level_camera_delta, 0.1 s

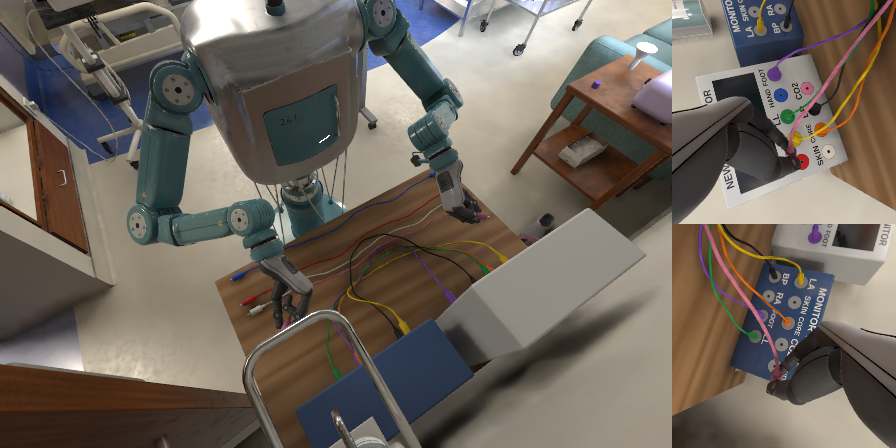R -117 627 140, -22 57 -79, 96 0 -26, 3, tips 16 34 125, 16 59 126, 6 45 63. L 308 622 386, 79 58 -21, 26 0 97, 3, tips 15 -35 124, 16 -60 126, 7 -45 63. Base. Camera 1582, -3 86 51, 100 3 0

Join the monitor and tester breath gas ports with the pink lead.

R515498492501483499497t501510497i502490497m500500500 L486496473500519500497t501492498i501508498m500500500
